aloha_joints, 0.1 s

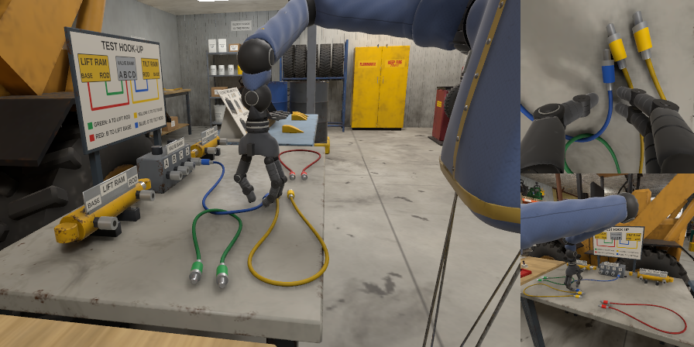R joints 106 33 -118 124 -67 1 8, 601 -129 30, -2 0 -100, -98 18 2, 28, tips 0 -26 176, 15 25 178, -15 25 178. Torso joints 680. Base. Camera 331 758 354, 28 -92 -27, -96 -28 -2
[1.845, 0.576, -2.066, 2.162, -1.167, 0.018, 0.141, 0.19, 0.000, -0.026, 0.176, 0.015, 0.025, 0.178, -0.015, 0.025, 0.178, 0.680, 0.000, 0.000, 0.000]

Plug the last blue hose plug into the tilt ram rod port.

[1.833, 0.581, -2.070, 2.165, -1.160, -0.005, 0.135, 0.19, 0.000, -0.026, 0.176, 0.015, 0.025, 0.178, -0.015, 0.025, 0.178, 0.680, 0.000, 0.000, 0.000]
